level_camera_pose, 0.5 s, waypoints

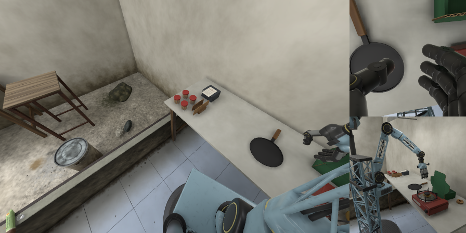R 717 569 229, 16 99 2, 45 -6 -89, 43, tips 0 -34 176, 30 31 178, 0 32 178, -30 31 178. Base. Camera 757, 0 80 60, 100 0 0
R679642307516599502545494411043t500500500i500500500m500500500r500500500 B500500500

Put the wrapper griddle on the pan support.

R678651342508600504564498423043m500499500
